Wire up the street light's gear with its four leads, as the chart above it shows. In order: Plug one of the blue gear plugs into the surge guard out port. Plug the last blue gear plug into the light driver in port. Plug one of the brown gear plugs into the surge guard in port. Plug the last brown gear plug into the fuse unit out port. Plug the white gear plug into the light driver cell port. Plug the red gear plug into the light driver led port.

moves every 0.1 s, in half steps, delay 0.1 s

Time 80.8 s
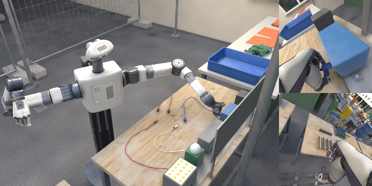C537 R351727489500600500542500409020t517522606i517571608m506544575r490540566l478539559e297740544 L631806588514598489433501425005t518468607i518441608m506455563r490457556l478458551e562735640

L499502496
L499502496
L497504497
hold
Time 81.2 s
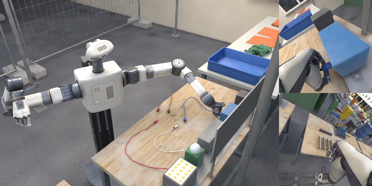C537 R351727489500600500542500409020t517522606i517571608m506544575r490540566l478539559e297740544 L631806588514598489433501426005t517468607i518441608m506455563r490457556l478458551e562735640

L499502499
L503502497
hold
L502500496
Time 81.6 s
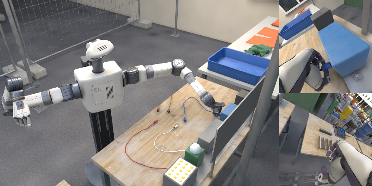C537 R351727489500600500542500409020t517522606i517571608m506544575r490540566l478539559e297740544 L631807588514598489433501426005t517468607i518441608m506455563r490457556l478458551e562735640

L503500495
hold
hold
L500502494
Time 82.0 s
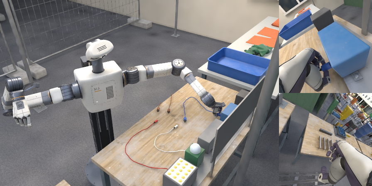C537 R350727489500600500542500409020t517522606i517571608m506544575r490540566l478539559e297740544 L631807588514598489433501426005t517468607i518441608m506455563r490457556l478458551e562735640

L500502497
L501500499
L503500497
hold
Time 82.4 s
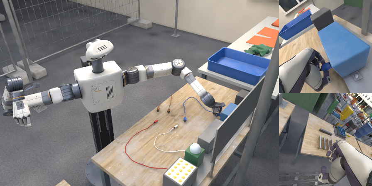C537 R351727489500600500542500409020t517522606i517571608m506544575r490540566l478539559e297740544 L631807588514598489433501426005t517468607i518441608m506455563r490457556l478458551e562735640

L503500495i507530477
hold
L504502496
L501502499
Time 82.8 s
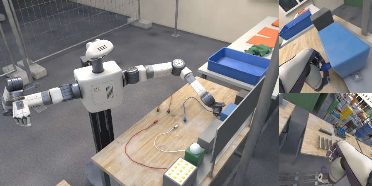C537 R350727489500600500542500409020t517522606i517571608m506544575r490540566l478539559e297740544 L631807588514598489433501426005t516468607i518441608m506455563r490457556l478458551e562735640

L502500496
hold
L503500495
L505500493
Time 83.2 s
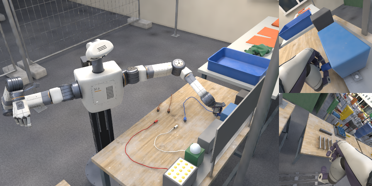C537 R350727489500600500542500409020t517522606i517571608m506544575r490540566l478539559e297740544 L632807588514598489433501426005t516468607i518441608m506455563r490457556l478458551e562735640

hold
L503502497
L502500496
hold
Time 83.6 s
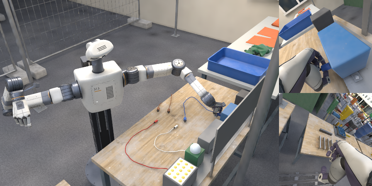C537 R350727489500600500542500409020t517522606i517571608m506544575r490540566l478539559e297740544 L632807588514598489433501426005t516468607i518441608m506455563r490457556l478458551e563735640

hold
L503500495
L505500493
hold
L505500490
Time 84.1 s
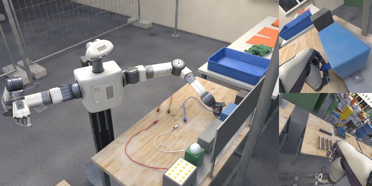C537 R350727489500600500542500409020t517522606i517571608m506544575r490540566l478539559e297740544 L632806588514598489433501426004t515468607i518441608m506455563r490457556l478458551e563735640

L503500492
L503502495
L499502499
L499500499
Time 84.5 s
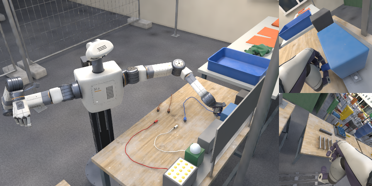C537 R351727489500600500542500409020t517522606i517571608m506544575r490540566l478539559e297740544 L632806588514598489433501426005t516468607i518441608m506455563r490457556l478458551e563735639

L502500496
hold
L503500495
L503500495
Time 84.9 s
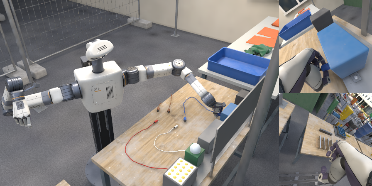C537 R350727489500600500542500409020t517522606i517571608m506544575r490540566l478539559e297740544 L632806588514598489433501426005t516468607i518441608m506455563r490457556l478458551e563735639

L505500493
hold
L505500493
L505500493501500499500t504478485i507530478
hold
L501502499500500500500
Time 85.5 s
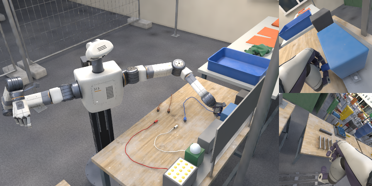C537 R350727489500600500542500409020t517522606i517571608m506544575r490540566l478539559e297740544 L632806588515598489433502425005t515468607i518441608m506455563r490457556l478458551e563735639

hold
hold
hold
hold
L503502497497494500500
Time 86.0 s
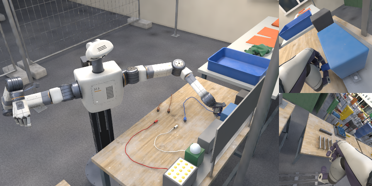C537 R350727489500600500542500409020t517522606i517571608m506544575r490540566l478539559e297740544 L632806588515598489433502425004t516467607i518441608m506455563r490457556l478458551e563735639

L503502495497488500500
L506504492497486500500
L509504489497490500500
L509502486499492499500
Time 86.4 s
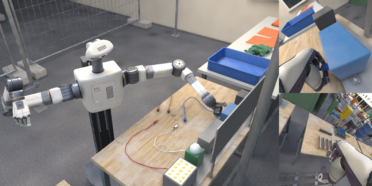C537 R350727489500600500542500409020t517522606i517571608m506544575r490540566l478539559e297740544 L632807587516598488439501421004t514467606i518441608m506455563r490457556l478458551e563735637

L511502485499492499500
L514502482500492500500
L514502480499494501500
L515502478500494500500t508477484i507529479
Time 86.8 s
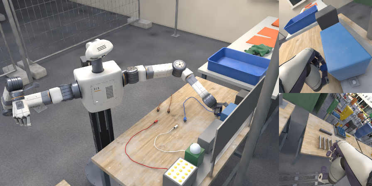C537 R350727489500600500542500409020t517522606i517571608m506544575r490540566l478539559e297740544 L633807587517598489444501417004t512467606i518441608m506455563r490457556l478458551e564735635

L517502474499494499500
L519502473499496499500
L519502473499498501500
L517502477t510480487i507530477
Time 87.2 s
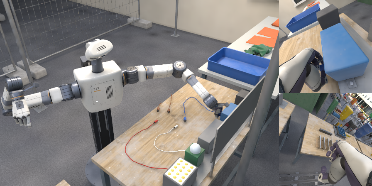C537 R350727489500600500542500409020t517522606i517571608m506544575r490540566l478539559e297740544 L634807586519598489448501415002t510465604i518440609m506455562r490457556l478458551e564735632

hold
L517500480
L514502485500502500500
hold
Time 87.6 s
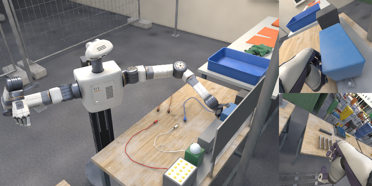C537 R350727489500600500542500409020t517522606i517571608m506544575r490540566l478539559e297740544 L634807585518598489449500414002t510464604i518440609m506455562r490457556l478458551e565735630

hold
L508502491501508501500
L504502496501514501500
L500502500499516501500
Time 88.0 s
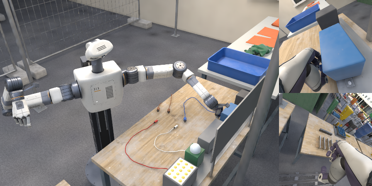C537 R350727489500600500542500409020t517522606i517571608m506544575r490540566l478539559e297740544 L634807585519598489446501416002t511464604i518440609m506455562r490457556l478458551e565735631

L497500503499516501500
L497500503
hold
hold
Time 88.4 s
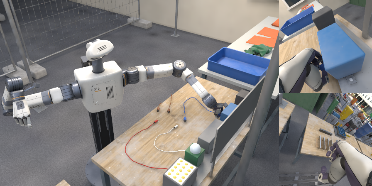C537 R351727489500600500541500409020t517522606i517571608m506544575r490540566l478539559e297740544 L633807585517598487440500420002t514465604i518440609m506455562r490457556l478458551e564735636

hold
hold
L500500503
L501498504
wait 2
Lt502489495i503517490
Lt501500500i500501500
L501496504t500502500i500498500
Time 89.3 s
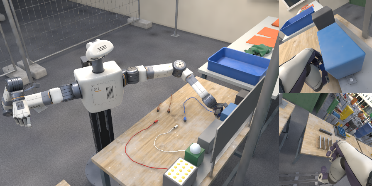C537 R351727488500600500542500409020t517522606i517571608m506544575r490540566l478539559e297740544 L633807585517598487440500420002t514465605i519441609m506455562r490457556l478458551e564735636

Lt500504501i499497499
L501500504t500511500i499490498m500501503r500501502l500501501
Lt501514501i498488497m500501507r500501504l500500503
Lt502512501i499492499m500501509l500501503
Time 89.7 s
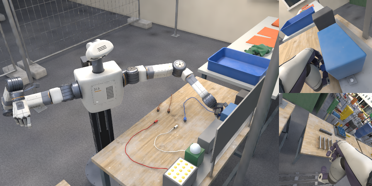C537 R351727489500600500542500409020t517522606i517571608m506544575r490540566l478539559e297740544 L633807586517598487440500420010t514471606i518435609m506455563r490458557l478458551e563735636

L499498499t502502500i499498499r500501506l501502506
L493482504i500501500m500500505
L485464510r500501505l500500503
L473444521500502500500t501498500i500501500r500500502l500500502
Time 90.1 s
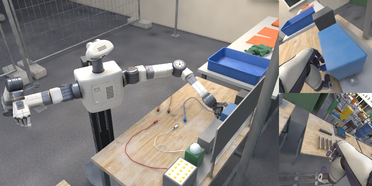C537 R351727488500600500542500409020t517522606i517571608m506544575r490540566l478539559e297740544 L633805586517598487440500420022t516479606i517428607m506457572r490459563l479461557e563735637

L461434529500506500500m500500501r500500502
L437434532501518501500
L417442531501532501500
L408466523501544501500
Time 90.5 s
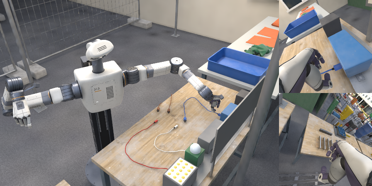C537 R351727489500600500542500409020t517522606i517571608m506544575r490540566l478539559e297740544 L625793591516598486435500424020t517477606i517429607m506457574r490460566l478460559e559735650

L406490514501554501500e444524590
L406508506501558501500e443524580
L409512503501558501500e440520574
L411516502501558501500e439512567
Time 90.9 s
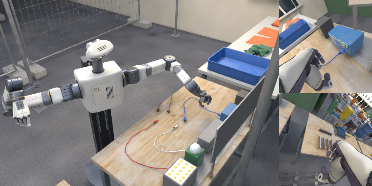C537 R350727489500600500542500409020t517522606i517571608m506544575r490540566l478539559e297740544 L608789594511598483416501446019t517477606i517429607m506457574r490460566l478461559e548739668

L411518502501558501500e438510560
L411526502501556501500e439506554
L415534501501550501500e443502548
L425542500501540501500e454498538
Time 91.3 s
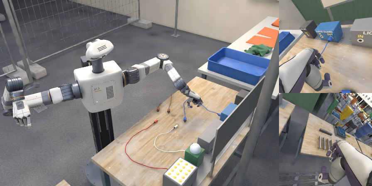C537 R351727489500600500542500409020t517522606i517571608m506544575r490540566l478539559e297740544 L587793595503598482401501488019t517477606i517429607m506457574r490460566l478461559e536741680

L436542500501530501500e466498525
L455534500501522501500
L469526501500514503500
L484514500499508501500
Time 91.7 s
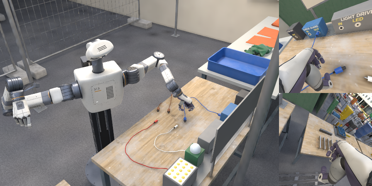C537 R351727489500600500542500409020t517522606i517571608m506544575r490540566l478539559e297740544 L574801595498599483401500512019t517477606i517429607m506457574r490460566l478461559e529741686

hold
hold
hold
hold
hold
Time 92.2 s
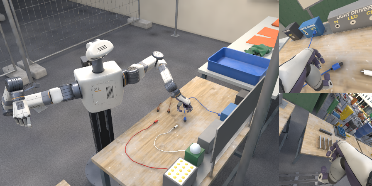C537 R351727489500600500542500409020t517522606i517571608m506544575r490540566l478539559e297740544 L572803595497598482401500515019t517477606i517429607m506457574r490460566l478461559e527741687

L501500499
hold
hold
hold
L501516489
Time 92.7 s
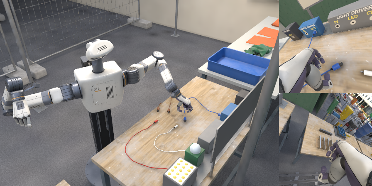C537 R351727489500600500542500409020t517522606i517571608m506544575r490540566l478539559e297740544 L572803595497598482401500515019t517477606i517429607m506457574r490460566l478461559e528741687

L504532478
L506548471e540508470
L506552473e537510470
L501546480e528512475
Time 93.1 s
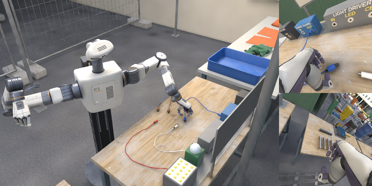C537 R351727489500600500542500409020t517522606i517571608m506544575r490540566l478539559e297740544 L573810590497598482401500515019t517477606i517429607m506457574r490460566l478461559e533741683

L499534487
L499518496
hold
L500502500
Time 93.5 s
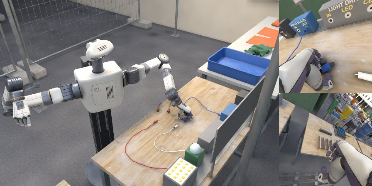C537 R351727489500600500542500409020t517522606i517571608m506544575r490540566l478539559e297740544 L573815588497598482401500515019t517477606i517429607m506457574r490460566l478461559e537743679

hold
hold
Lt501496500i501505500
hold
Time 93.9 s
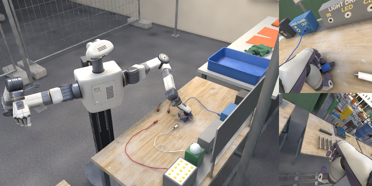C537 R351727489500600500542500409020t517522606i517571608m506544575r490540566l478539559e297740544 L573816588497598482401500515019t517477606i517429607m506457574r490460566l478461559e537743679

Li500505500
Lt500498500i500505500
Lt500498500
Lt500498500i501505500
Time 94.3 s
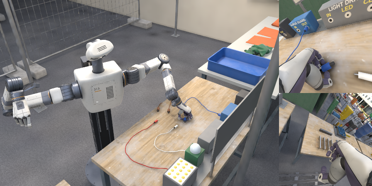C537 R351727489500600500542500409020t517522606i517571608m506544575r490540566l478539559e297740544 L573816588497598482401500515012t518473606i518436608m506457574r490460566l478461559e537743679

Lt500497500i501505500
Lt500497500i501505500
Lt500498499i500502499
Lt501487494i502512493m500500498r500500498l501500499
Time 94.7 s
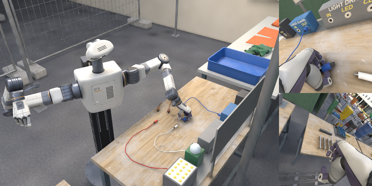C537 R351727489500600500542500409020t517522606i517571608m506544575r490540566l478539559e297740544 L573816588497598482401500515008t517471607i518439608m506457574r490460566l478461559e537743679

Lt503477487i504520485m500500497r500500497l501500497
Lt503474484i505523482m500500497
L500492500t503475486i505523484m500500497r500500497
L501472499500494500500t504475486i505525484m500500497r500500497l500500498
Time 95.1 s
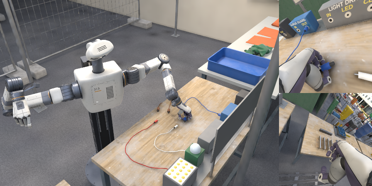C537 R351727489500600500542500409020t517522606i517571608m506544575r490540566l478539559e297740544 L573816588497598482401500515004t517467604i519440606m506457571r490460563l479460556e537743679

L505456493500484500500i505525483m500500497l500500498
L508454488500472500500m500500497r500500497l500499498
L512464484500460500500
L515480481500450500500m500500497r500499497l500499498
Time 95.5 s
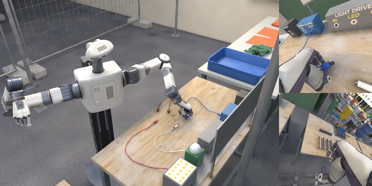C537 R350727489500600500542500409020t517522606i517571608m506544575r490540566l478539559e297740544 L574808587500598482400500502003t518466605i518440607m507456567r490460560l479460554e539742678

L517492480501442499500
L517500480501440499500i506525481m500500497r500499498l500499498
L517500477500440500500
L515500478500442500500
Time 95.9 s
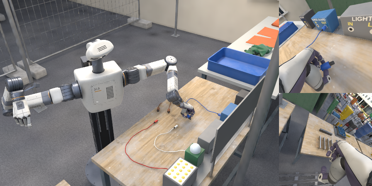C537 R351727489500600500542500409020t517522606i517571608m506544575r490540566l478539559e297740544 L578806583507598483407500463003t518466605i518440607m507456564r490459557l478459552e551740664

L515502481501448501500m500499499r499499499l500500499
L512502484501456501500
L511502488500464500500
L506500492501474499500
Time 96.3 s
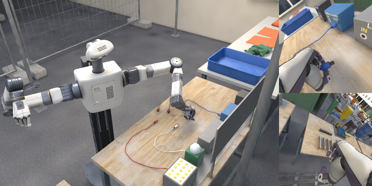C537 R351727489500600500542500409020t517522606i517571608m506544575r490540566l478539559e297740544 L581806579512598487425500433003t518466605i518440607m507456563r490458556l478458551e559736649

L505500493500482500500
hold
hold
hold
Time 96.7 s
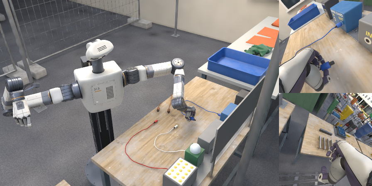C537 R351727489500600500542500409020t517522606i517571608m506544575r490540566l478539559e297740544 L582806578513598488433500426003t518466605i518440607m507455563r490458556l478458551e562735643

L515500490
L533500476499498499500
L552500462
L561500454499498499500
L564500449499498499500
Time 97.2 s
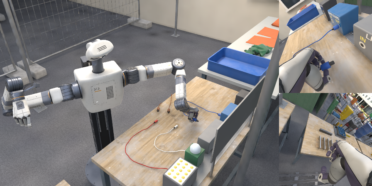C537 R351727489500600500542500409020t517522606i517571608m506544575r490540566l478539559e297740544 L587806574514598488434500425003t518466605i518440607m507455563r490458556l478458551e563734639

L561500451497498497500
L552500459
L543500467e505490458
L531500475
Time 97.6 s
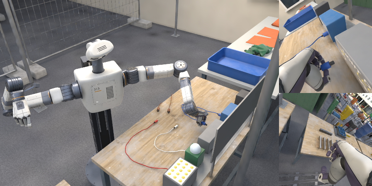C537 R351727489500600500542500409020t517522606i517571608m506544575r490540566l478539559e297740544 L600807564515598487435500424003t518466605i518440607m507455563r490458556l478458551e565733629

L521500481
L515500487
L512500489
L507500493
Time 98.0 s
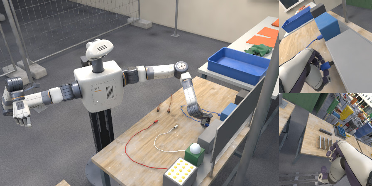C537 R351727489500600500542500409020t517522606i517571608m506544575r490540566l478539559e297740544 L605807560515598487435500424003t518466605i518440607m507455563r490458556l478459551e566731623

L503500497499500499500
Lt502477487r500499499
hold
hold
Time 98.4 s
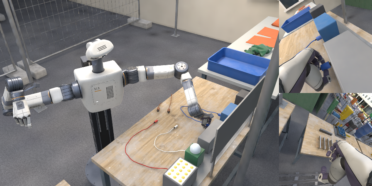C537 R351727489500600500542500409020t517522606i517571608m506544575r490540566l478539559e297740544 L606807559516598486435500424003t518466605i518440607m507455563r490458556l478458551e566731623

L502498496501498499500
L505498493501496499500
L506500489499494499500
L506500486499492499500
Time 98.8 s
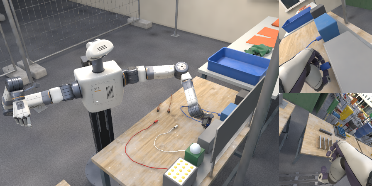C537 R351727489500600500542500409020t517522606i517571608m506544575r490540566l478539559e297740544 L606807559516598487436500423003t517466605i518440607m507455563r490457556l478458551e566731622

L506500486499492499500
L506500486500492500500
L506498486500494500500
L508498485499494499500
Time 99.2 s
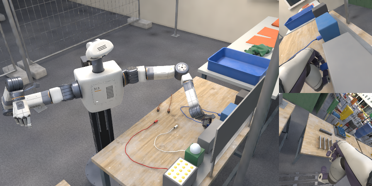C537 R351727489500600500542500409020t517522606i517571608m506544575r490540566l478539559e297740544 L607807558518598487441500420003t516466605i518440607m507455563r490457556l478458551e566731619

L511498482499494499500
L511498479499494499500
L513498478499494499500
L513498475499494499500t507477486i506525482
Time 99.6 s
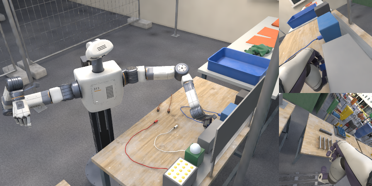C537 R350727489500600500542500409020t517522606i517571608m506544575r490540566l478539559e297740544 L608807557519597488445500417003t514465604i518440607m507455563r490457556l478458551e566731616

L513498475500496500500
L511498477500498500500
L511498477
hold
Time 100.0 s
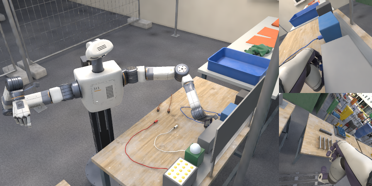C537 R350727489500600500542500409020t517522606i517571608m506544575r490540566l478539559e297740544 L609807557520597488448500414002t513465604i518440608m506455563r490457556l478458551e566732614

L511498477
hold
hold
L504498483500508500500
L499498490500514500500
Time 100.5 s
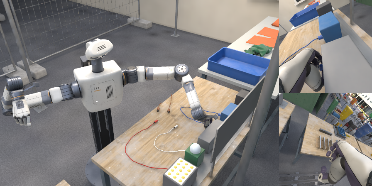C537 R350727490500600500542500409020t517522606i517571608m506544575r490540566l478539559e297740544 L609807557521597488448500414002t513464604i518439608m506455563r490457556l478458551e566732614

L493498495501516501500
L490498501501514501500
L489498499
L492498500501504501500
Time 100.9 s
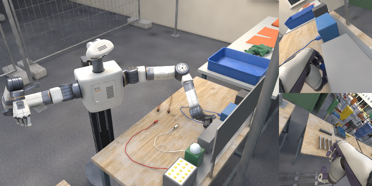C537 R351727489500600500541500409020t517522606i517571608m506544575r490540566l478539559e297740544 L608807557519597486441500420002t516465604i518439608m507455563r490457556l478458551e566731618

hold
hold
Lt502482491i504521487
L493496498t501494497i502508496
Lt500501500i500499500
